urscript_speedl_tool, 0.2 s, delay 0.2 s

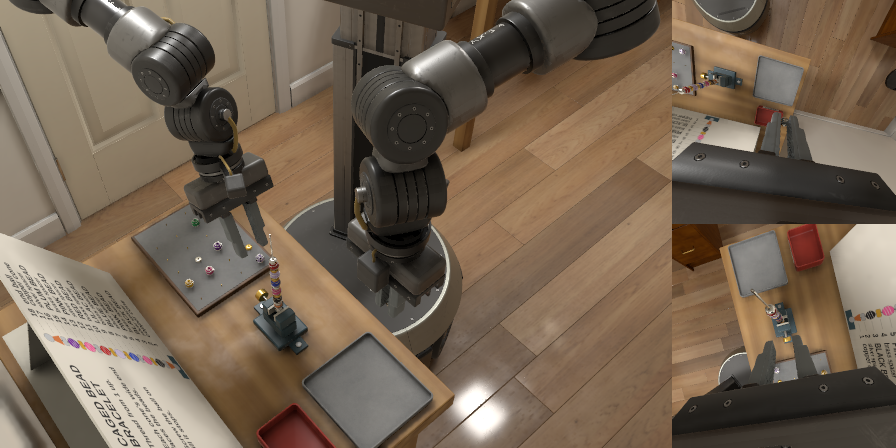R -128 869 667, 25 91 -33, -79 0 -61, 25. L 63 768 500, -1 100 0, 67 1 -74, 11. Base. Camera 1045, 0 78 63, 100 0 0

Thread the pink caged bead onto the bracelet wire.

speedl(in_tool([-0.195, 0.048, 0.090, 0.00, 0.00, 0.00]), a=5) # right
rq_move(197) # right
speedl(in_tool([0.000, 0.000, 0.000, 0.00, 0.00, 0.00]), a=5) # left
rq_move(254) # left
set_base([0.000, 0.000, 0.00])
